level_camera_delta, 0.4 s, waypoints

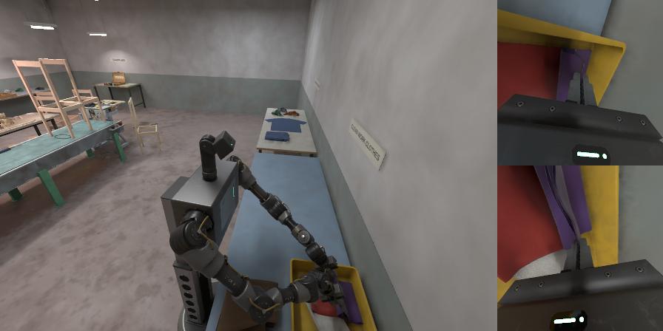R 465 1071 527, 63 77 -9, 76 -64 -12, 3. L 488 1073 674, 63 77 -10, 76 -64 -11, 3. Base. Camera 1180, 1 50 86, 100 -2 0

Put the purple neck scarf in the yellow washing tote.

R463528506500500503497 L462533506501500504497 B500500500
